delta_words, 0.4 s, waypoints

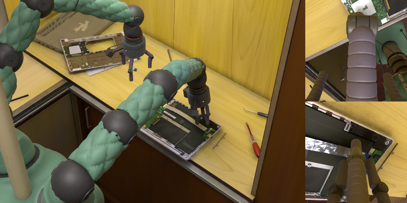R 185 1405 1361, 17 98 -9, 94 -13 33, 33. L -72 1232 1450, 0 100 0, 74 0 -67, 102. Camera 1450, 0 69 72, 100 1 0

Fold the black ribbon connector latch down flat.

R right 49 down 4 near 29 tipaway 2 tipright 2 L right 0 tipaway 0
